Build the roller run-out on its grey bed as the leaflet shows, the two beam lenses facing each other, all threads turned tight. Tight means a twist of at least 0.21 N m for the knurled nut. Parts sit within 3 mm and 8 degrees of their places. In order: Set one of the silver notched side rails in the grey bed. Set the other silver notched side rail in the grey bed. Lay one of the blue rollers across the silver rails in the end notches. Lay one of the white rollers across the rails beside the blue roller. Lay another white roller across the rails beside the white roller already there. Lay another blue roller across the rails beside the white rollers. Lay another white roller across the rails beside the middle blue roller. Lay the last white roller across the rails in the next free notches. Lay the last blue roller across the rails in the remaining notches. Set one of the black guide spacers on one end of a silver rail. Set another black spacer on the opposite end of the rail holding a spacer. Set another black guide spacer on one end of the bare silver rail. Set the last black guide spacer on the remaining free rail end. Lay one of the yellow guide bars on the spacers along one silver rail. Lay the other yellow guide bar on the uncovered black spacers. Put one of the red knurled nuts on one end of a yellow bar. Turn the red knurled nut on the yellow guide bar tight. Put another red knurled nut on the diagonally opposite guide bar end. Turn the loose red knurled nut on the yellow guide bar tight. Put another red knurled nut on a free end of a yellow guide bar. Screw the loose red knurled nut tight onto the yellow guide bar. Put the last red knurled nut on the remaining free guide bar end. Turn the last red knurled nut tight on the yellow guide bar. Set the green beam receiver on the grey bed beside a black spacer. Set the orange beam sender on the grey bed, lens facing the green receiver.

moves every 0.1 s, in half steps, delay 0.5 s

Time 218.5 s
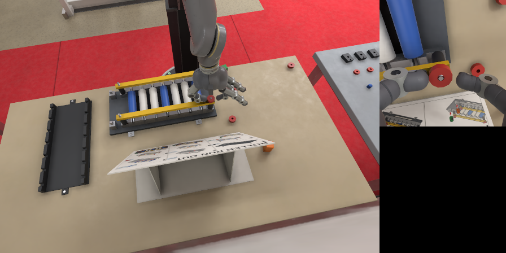C564 R517666357510599502597490521033t500471658i530622659m500527660r470622659e482520410

R500502502488400504500r500503497
R500502502492440502500i500504496
R500500502498482500500
hold
hold
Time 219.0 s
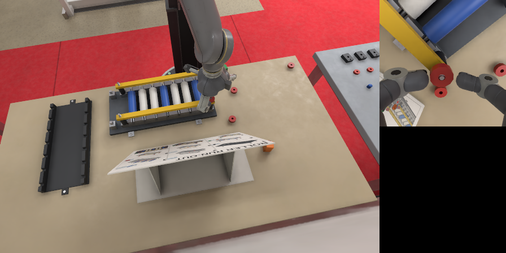C564 R517666357504600509542490590033t500471658i530622660m500527660r470623659e477525407

R500500500498506500500t500504500i500503497m500496500r500502498
R500500500496508500500t500505500m500495500
R500500500498508500500m500495500
R500500500500516500500t500499500i500503497m500499500
R500502500500552500500t500501499i500501499m500497498r500501499
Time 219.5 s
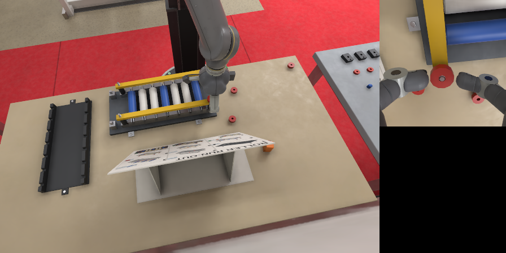C564 R517666358500600504495496600033t500471658i530622659m500527660r470622659e477524408

R500502500500588500500t500503498i500498502m500493496r500497502
R500500500500602500500t500506497i500494505m500491495r500494505
R500498498500606500500i500492506m500493497r500493505
R500498498500606500500t500507497i500492506m500492497r500495504
R500498498500606500500t500507498i500494504r500496503
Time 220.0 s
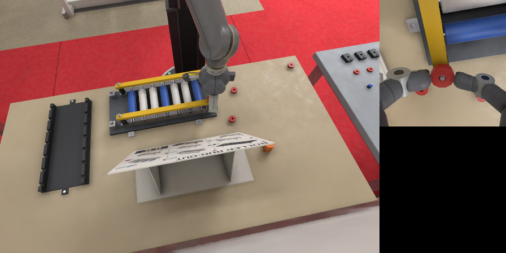C564 R517666357500600503504497600026t500473658i530621660m500523660r470621660e478524408

R500498500500604500500i500494504m500491497r500499501
R500498500500604500500i500495503r500499500
R500498500500606500500i500495503
R500498500500606500500t500506498i500496502m500492497r500499501
R500498502500604500500i500496502m500493497r500495503
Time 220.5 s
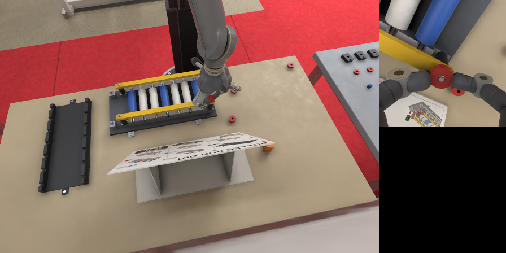C564 R517667357502600502584497555023t500474657i530613667m500521659r470610669e485520410

R500498502500604502500t500505498i500496502m500494498
R500500502500606502500i500495502r500498501
R502500502500606500500t500504498i500495502m500495498r500498501
R502500502500604500500i500495502r500498501
R502500502500604500500i500496502
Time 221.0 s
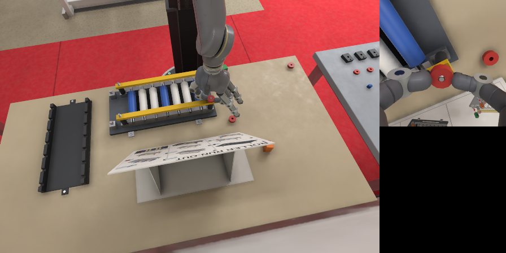C564 R516667356503600499590497457023t500475658i530605672m500520659r470608670e496517412

R502500502500606500500m500496498r500498501
R502500502500598500500r500498501
R502500500500560502500r500498501
hold
Rt500505498m500493498r500498501
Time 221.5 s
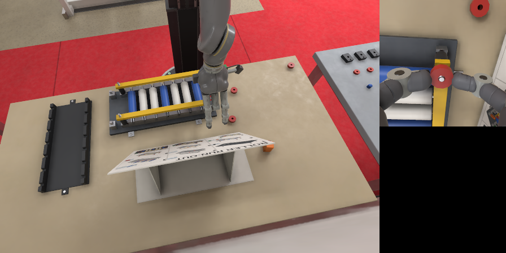C564 R516667357501600497511497401023t500475658i530598675m500521660r470603673e509516414

R502498498500498500500
Rt500504498m500495498
R502498498500496500500t500501499m500498499r500501500
R502498498500486500500t500499500m500501500
R502498498496448502500t500498500m500502500
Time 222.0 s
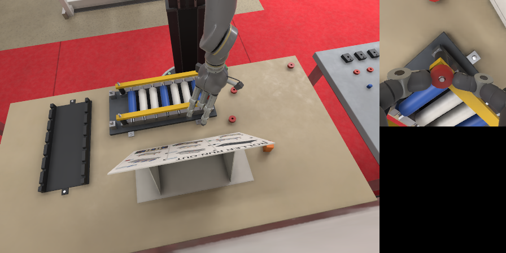C564 R516667357498600497445497416023t500475658i530595676m500521660r470600674e518517416

R502498498492408504500t500497500m500504500
R500498500490392502500t500497500
R498498500492392500500t500497500
R500498498496392500500t500499500i500507497m500502500r500505496
R502500498500392500500i500517491r500515490
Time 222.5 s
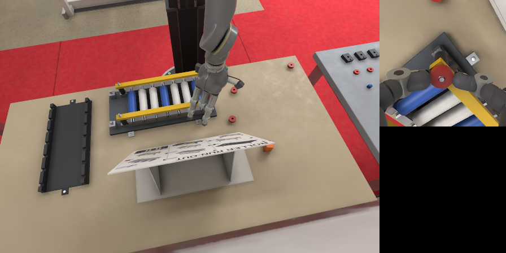C564 R516666357498600496453496412025t500473658i530595676m500522660r470600675e518517416

R502500498502394498500i500518489r500517489
R500500500502394498500i500515490r500515490
R500500500500394498500i500512491r500509493
R502500502500394500500i500510492r500506495e451520486
R502500502500396500500i500507494r500505496
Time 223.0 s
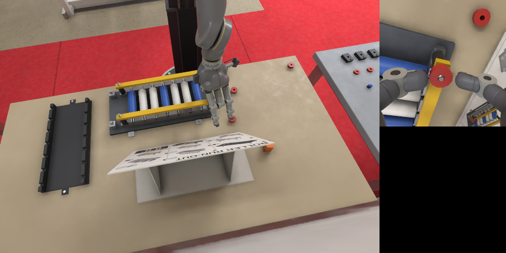C564 R517666356505599490551490415033t500470658i530599675m500526660r470602673e503514416

R502500500500396500500r500504496
R500500500500394500500i500503498
R500502502502394500500r500503497
R502502502502394500500r500505496
R502500502500394500500
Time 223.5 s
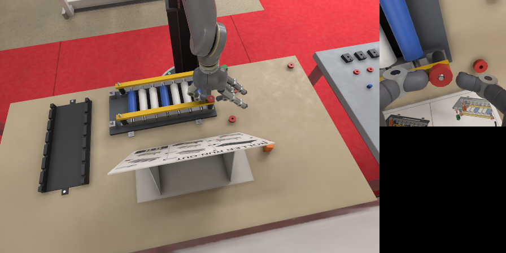C564 R517666357510599500599490500033t500470658i530621660m500527660r470621660e485518412

R500500502492394502500r500503497
R500504502488402504500
R502502502490440502500
R502500502496480500500
R498500500
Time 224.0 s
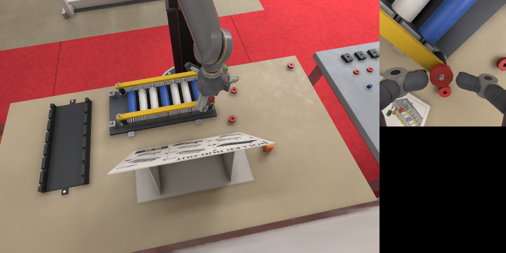C564 R517666357505599509551489585033t500470658i530625657m500527661r470623659e475525408

hold
Rt500505500m500495500
R500502500500506500500t500511500
R500504500498508500500m500494500
R500502500498508500500t500498499m500499499
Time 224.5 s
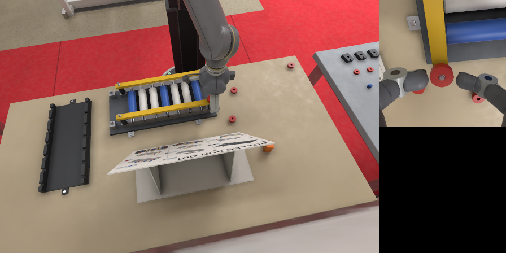C564 R517666358500600504495496600033t500470658i530625657m500527660r470625657e474525408

R500502502500516502500t500501497i500498502m500489495r500497503
R500502502500554502500t500507495i500494505m500481490r500493506
R500500498500588500500t500513493i500492506m500477487r500493506
R498500498500576500500i500492506m500479489r500492506
R498500498500550500500t500514494i500492506m500478489r500492506
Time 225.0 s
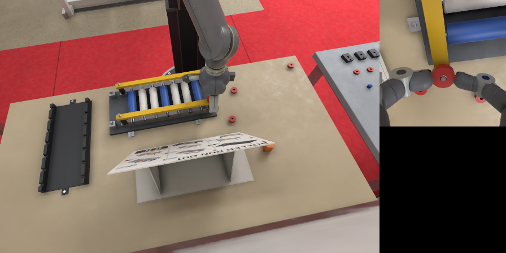C564 R517667357500600503499497600024t500476659i530625657m500524661r470625657e474525407

R498498498500538500500i500492505r500492506
R498498500500536500500i500492505r500492505
R498500500498536500500i500492505m500477488r500492505
R500500500498538500500i500492505r500492505
R500500500500564500500i500492505r500492505
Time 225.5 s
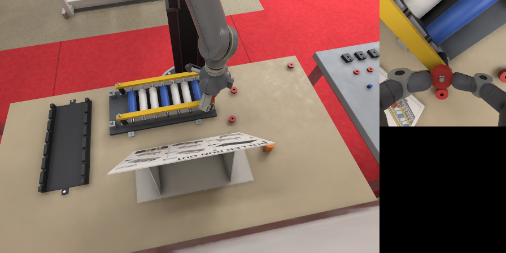C564 R517667357501600503552497586022t500475657i530616664m500521659r470616664e479523408

R498500500500594500500i500491504r500494503
R498500500500606500500
R498500500500610500500i500495502
R498500502500612500500r500497501
R500500502500610500500
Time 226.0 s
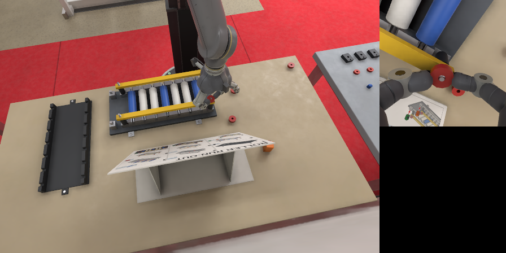C564 R517667357502600501581498559022t500476657i530604672m500521659r470604672e482522409

R500500502500610500500r500496501
R502500504500612500500
R506500508500612500500m500481489
R508500506500608500500
R512500504500582500500t500512494m500482490
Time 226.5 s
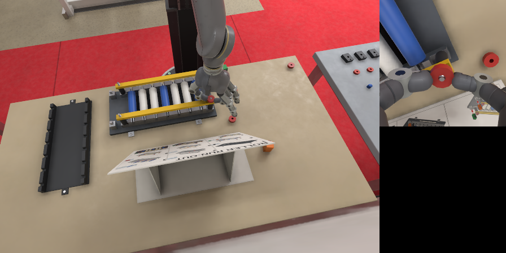C564 R516667356502600499592498461022t500476657i530595676m500521659r470597675e492518411

R514500503500552502500m500483491
R514500503500540502500
R502500500500494500500
R504500498m500482490
hold
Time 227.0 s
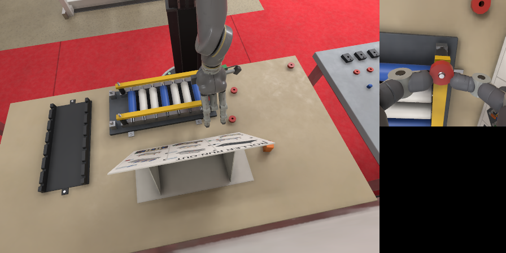C564 R514667356501600498514498401019t500476657i530595676m500518659r470594676e504516413

hold
R506500500
Rt500508496m500486493
R506498500500498500500t500503499m500495498
R506498500500496500500t500499500m500501500
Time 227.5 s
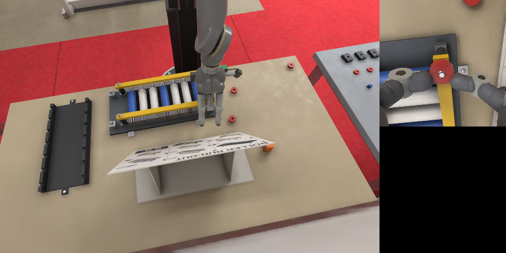C564 R514667357501600497503497400019t500476657i530595676m500518659r470594676e505516414

Rt500498500m500502500
R504498500500490500500t500497500m500502500
R506498498494454500500t500496500m500503500
R506498498490416498500t500495500i500514493m500506500r500514493
R504496500490402496500t500496501i500517491m500505500r500517491
R502496502494402496500t500499500i500517490r500521488
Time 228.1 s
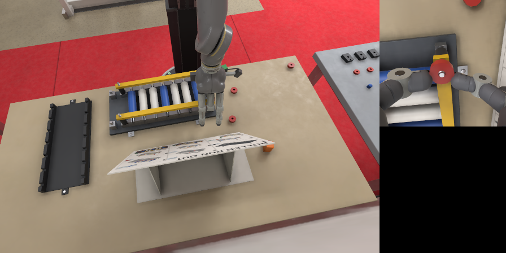C564 R514667357501600497504497400022t500475657i530595676m500520660r470594676e505516414

R504498500496404498500t500501500i500516489r500514490
R506500500498404498500i500513490r500512491
R504500500500404498500i500509493r500508493
R500500500502404500500i500505496r500506495
R500502500500402508500
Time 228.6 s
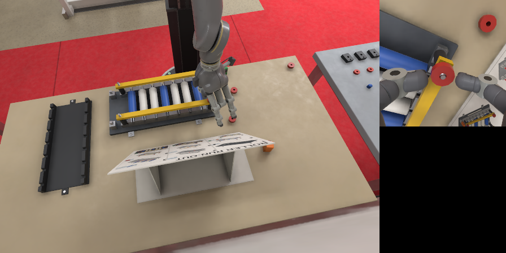C564 R516666356506600493562491422033t500470658i530608669m500526660r470608669e497515414

R502504500498410512500
R504504502500446510500
R502500500
hold
R500500500500500500500
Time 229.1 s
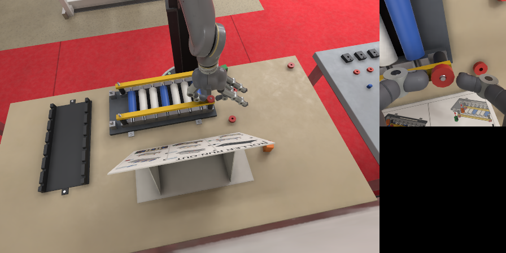C564 R516666357509600500599491504033t500471657i530624657m500527660r470624658e481519411

hold
hold
R500502500498504500500t500504500m500496500
R502502500498508502500t500507501m500493501
R502502500500510502500t500503499i500499500m500495498r500498502
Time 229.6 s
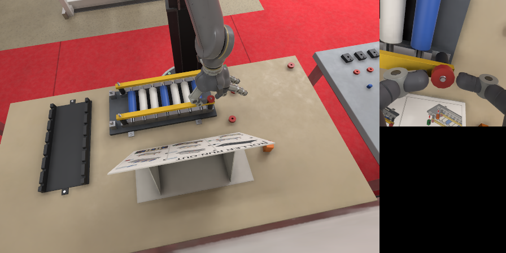C564 R517666357503600502593496537033t500471657i530624658m500527660r470624657e482521409

R500500500500516500500t500507497i500496503m500488494r500495504
R500500500500546500500t500512493i500493505m500481489r500493506
R500500500500578500500t500513493i500493505m500480489r500492506
R500500502500594500500t500515494i500495503m500480490r500492506
R500498504500594500500t500515494i500498501r500492506
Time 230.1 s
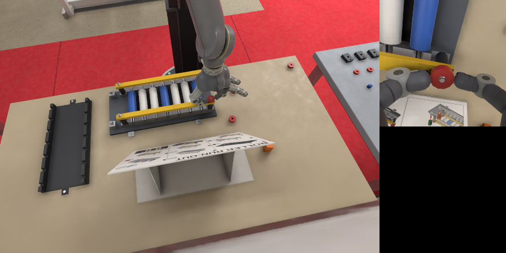C564 R517667357503600501594497534026t500474658i530624658m500523660r470624657e483521409

R500498500500570500500i500501500r500492505
R500500500500500500500m500479490r500492505
Ri500503498r500492505
Ri500499500r500492505
Rt500514493i500498501m500479489r500492504
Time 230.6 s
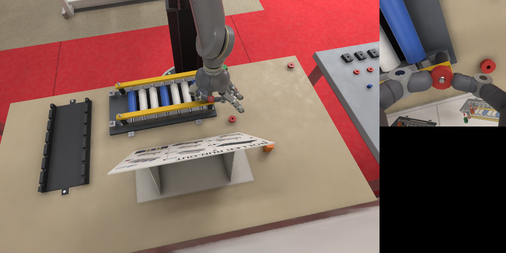C564 R517667357503600499597497474022t500476657i530607671m500520658r470614665e488519410

Ri500497502r500493504
Rt500513493i500496502m500480490r500495502
Rt500506497i500498501m500490496r500499500
R500502498t500499500i500501499m500499500r500504498
Rt500498500i500503498m500501500
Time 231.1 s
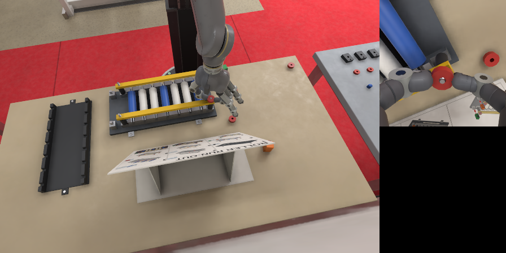C564 R516667357503600499594497466021t500476657i530607671m500521659r470602673e490518411

R500500500t500498500m500502500r500503499
R500498500t500497500m500503500
R500496500t500493500i500507496m500508500r500508495
R508482496500494500500t500493500i500512492r500516490
R518462491500486500500t500496501i500512491m500505501r500516489
R545460480500476498500i500510492r500514490
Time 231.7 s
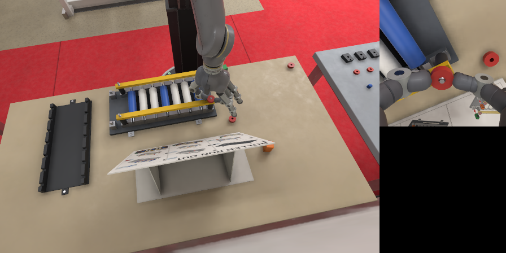C564 R517667357503600499594497466025t500474657i530606671m500522659r470600674e490518411

R575472463500464498500i500509492r500510492
R586506459502458498500
R575542465500458498500
R549568478498462498500i500505496r500502498
R524576489498468498500
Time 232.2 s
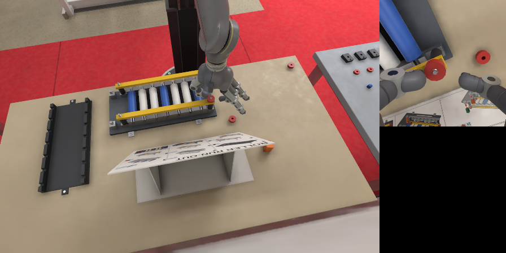C564 R520661355503600499596497473040t500467658i530616664m500530660r470616664e490516413

R508558496498478498500i500503497
R502524500
R500502500500498498500
hold
R498500500
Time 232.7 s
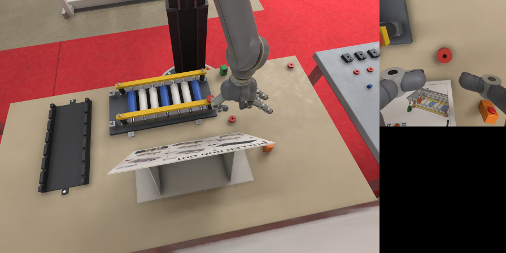C564 R538670347505600501599495511040t500467658i530623658m500530660r470624657e496527403

hold
R500512502498500500500
R502530500
R504542500
R502546498
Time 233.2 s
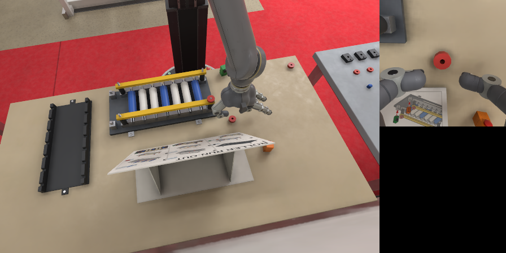C564 R539675347506600502598494518040t500467658i530625656m500530660r470625657e496533399

R500542500
R498536500
R500524500
hold
hold
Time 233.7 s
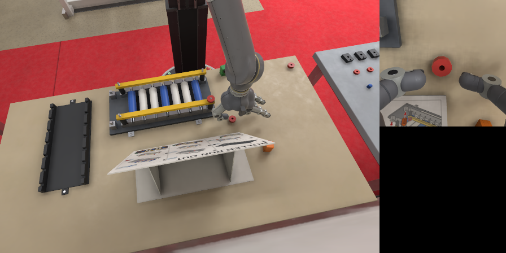C564 R539682347506600501598494518040t500467658i530625656m500530660r470625657e497536397

hold
R500504500t500505500m500495500
Rt500508500m500492500
R502506500t500504499i500497502m500494498r500498502
Rt500508497i500493506m500487494r500495505
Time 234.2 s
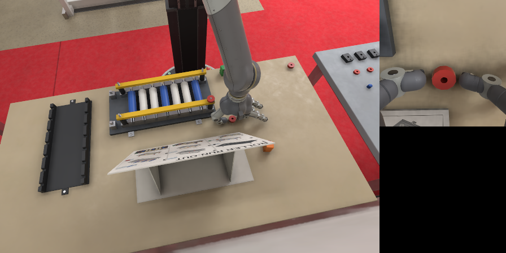C564 R539688347505600501598495518040t500467658i530625656m500530660r470625657e499541395

R500506502t500512495i500493506m500480490r500493506
Rt500513495i500492506m500481490r500492506
Rt500513495i500492506m500482491r500492506
R502502502t500513495i500492506r500492506
R502500502i500492505m500481491r500492505
Ri500492505m500481491r500492505
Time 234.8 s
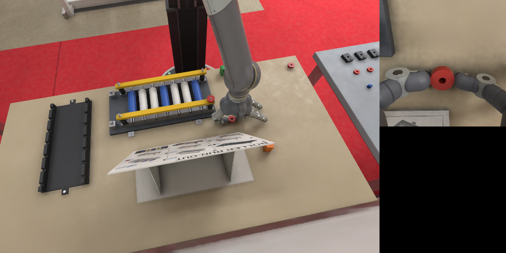C564 R539689346505600501598495518025t500473656i530622659m500522658r470623658e499542394

R498498500t500512495i500492505m500482491r500492505
R496490500t500511496i500492505m500483492r500492505
R488466498500504502500t500510496i500492505r500492505
R476440493500506502500i500492505m500484492r500492504
R445430482500510502500t500509496i500493504m500485493r500494503
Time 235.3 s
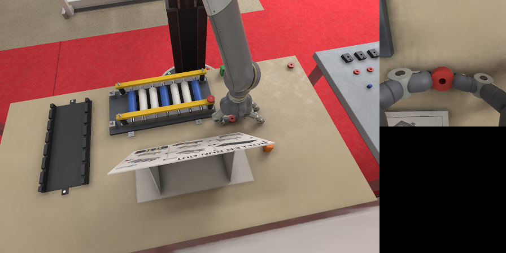C564 R539689347506600501598494518021t500476656i530612667m500521658r470612667e499542394

R409438472500514500500i500495502r500495502
R387454468500514500500i500498501r500495502
R379466467502514500500t500509497i500498500
R379472471502514500500i500498501
R377476477500514500500t500508497m500486494
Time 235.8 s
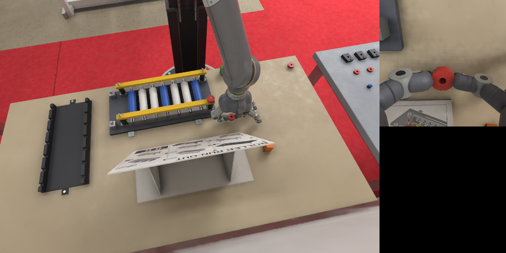C564 R537682346506600500599494516021t500476656i530601673m500521658r470601673e496537397

R374476487500514500500
R374476499500514500500
R375476513500514502500
R377474527500516502500
R382474541500516500500
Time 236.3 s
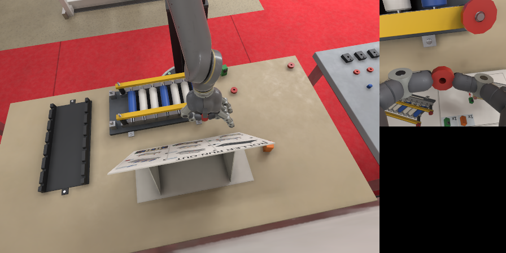C564 R507669338506600500600494502022t500476657i530595676m500521659r470595676e479530403

R384474552500514500500
R391476564500514500500
R399476574502514500500
R403478582502514500500
R407482586500514500500
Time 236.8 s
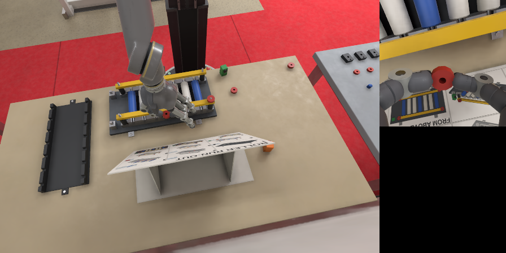C564 R472662339505600499599495488022t500476657i530595677m500521659r470595676e462525412

R413492589500514502500
R421506585502514500500
R442526562502512500500
R464542539502508500500
R485532515502504500500
